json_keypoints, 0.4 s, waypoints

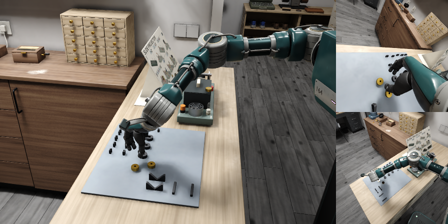R 667 -62 81, 1 0 -100, 50 -86 0, 36, tips 16 21 125, 24 72 125, 6 72 125, -10 40 66, -21 39 60. Base. Camera 673 781 695, -11 -87 -49, -99 12 2
{"arm": {"points": [665.2, -62.3, 201.5, 652.5, -37.8, 81.4, 680.6, -86.0, 81.6], "thumb": [15.6, 21.3, 124.8], "index": [24.0, 72.5, 125.5], "middle": [6.3, 71.8, 125.0], "ring": [-9.8, 40.0, 66.0], "little": [-21.3, 38.9, 59.9]}, "base": [0.0, 0.0, 0.000]}

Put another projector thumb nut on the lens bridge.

{"arm": {"points": [669.1, -51.8, 176.3, 656.9, -27.0, 56.2, 685.1, -75.2, 56.4], "thumb": [15.7, 20.7, 124.7], "index": [24.0, 72.7, 125.5], "middle": [6.4, 71.4, 124.9], "ring": [-9.8, 40.0, 66.1], "little": [-20.7, 39.7, 59.0]}, "base": [-0.1, -0.1, -0.001]}
